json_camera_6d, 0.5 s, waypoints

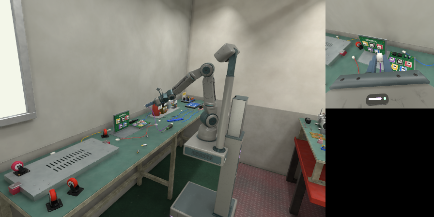R -131 -26 1611, -90 39 21, 10 -27 96, 18. Base. Camera 658, 6 -96 -28
{"arm": {"position": [-0.131, -0.026, 1.611], "rotation": [-0.426, -0.882, -0.201, 0.103, -0.268, 0.958], "gripper": 0.018}, "base": [0.000, 0.000, 0.000]}

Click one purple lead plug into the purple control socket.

{"arm": {"position": [-0.130, -0.015, 1.630], "rotation": [-0.422, -0.888, -0.185, 0.135, -0.263, 0.955], "gripper": 0.000}, "base": [0.000, 0.000, 0.000]}
